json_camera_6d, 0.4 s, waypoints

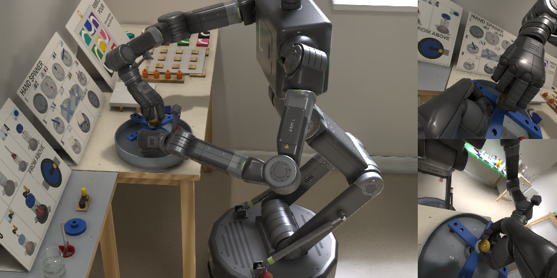R -180 -63 1928, 0 82 57, 80 34 -49, 25, tips 15 27 124, 24 66 126, 6 66 126, -10 40 66, -21 39 59. L -181 -15 1924, 0 -8 100, 100 0 0, 0, tips 21 -44 80, 19 -39 120, 6 -44 74, -10 -41 66, -22 -39 60. Base. Camera 1162, 0 -82 -57
{"right": {"position": [-0.180, -0.063, 1.928], "rotation": [0.597, -0.459, 0.658, 0.802, 0.338, -0.492], "gripper": 0.025, "thumb": [0.015, 0.027, 0.124], "index": [0.024, 0.066, 0.126], "middle": [0.006, 0.066, 0.126], "ring": [-0.010, 0.040, 0.066], "little": [-0.021, 0.039, 0.059]}, "left": {"position": [-0.181, -0.015, 1.924], "rotation": [0.001, -0.997, -0.084, 1.000, 0.001, 0.002], "gripper": 0.000, "thumb": [0.021, -0.044, 0.080], "index": [0.019, -0.039, 0.120], "middle": [0.006, -0.044, 0.074], "ring": [-0.010, -0.041, 0.066], "little": [-0.022, -0.039, 0.060]}, "base": [0.000, 0.000, 0.000]}

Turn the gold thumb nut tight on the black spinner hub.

{"right": {"position": [-0.181, -0.064, 1.931], "rotation": [0.932, -0.207, 0.299, 0.364, 0.536, -0.762], "gripper": 0.006, "thumb": [0.016, 0.042, 0.120], "index": [0.023, 0.058, 0.124], "middle": [0.006, 0.060, 0.123], "ring": [-0.010, 0.040, 0.063], "little": [-0.021, 0.039, 0.056]}, "left": {"position": [-0.181, -0.016, 1.925], "rotation": [0.002, -0.997, -0.083, 1.000, 0.002, 0.002], "gripper": 0.000, "thumb": [0.021, -0.044, 0.080], "index": [0.019, -0.038, 0.120], "middle": [0.006, -0.044, 0.074], "ring": [-0.010, -0.040, 0.067], "little": [-0.022, -0.039, 0.060]}, "base": [0.000, 0.000, 0.000]}
